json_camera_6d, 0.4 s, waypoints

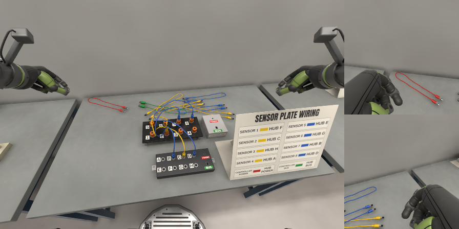R 362 -87 454, -37 37 85, 64 -57 52, 11, tips 17 29 106, 17 65 108, 6 44 74, -10 40 66, -22 39 60. L -361 -87 458, 36 37 86, 64 57 -51, 7, tips 18 -31 107, 18 -63 108, 6 -44 74, -10 -40 66, -21 -39 59. Base. Head 0 48. Camera 620, 0 -67 -74
{"right": {"position": [0.362, -0.087, 0.454], "rotation": [-0.680, -0.733, 0.027, 0.635, -0.570, 0.521], "gripper": 0.011, "thumb": [0.017, 0.029, 0.106], "index": [0.017, 0.065, 0.108], "middle": [0.006, 0.044, 0.074], "ring": [-0.010, 0.040, 0.066], "little": [-0.022, 0.039, 0.060]}, "left": {"position": [-0.361, -0.087, 0.458], "rotation": [0.676, -0.736, 0.034, 0.644, 0.567, -0.514], "gripper": 0.007, "thumb": [0.018, -0.031, 0.107], "index": [0.018, -0.063, 0.108], "middle": [0.006, -0.044, 0.074], "ring": [-0.010, -0.040, 0.066], "little": [-0.021, -0.039, 0.059]}, "base": [0.000, 0.000, 0.000], "head": [0.001, 0.839]}

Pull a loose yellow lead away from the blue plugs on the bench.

{"right": {"position": [0.363, -0.087, 0.454], "rotation": [-0.681, -0.732, 0.027, 0.635, -0.571, 0.521], "gripper": 0.011, "thumb": [0.017, 0.029, 0.106], "index": [0.017, 0.065, 0.108], "middle": [0.006, 0.044, 0.074], "ring": [-0.010, 0.040, 0.066], "little": [-0.021, 0.039, 0.059]}, "left": {"position": [-0.361, -0.088, 0.459], "rotation": [0.676, -0.736, 0.035, 0.644, 0.567, -0.513], "gripper": 0.007, "thumb": [0.018, -0.031, 0.106], "index": [0.018, -0.062, 0.107], "middle": [0.006, -0.044, 0.074], "ring": [-0.011, -0.040, 0.066], "little": [-0.021, -0.040, 0.060]}, "base": [0.044, -0.108, -0.112], "head": [-0.001, 0.837]}
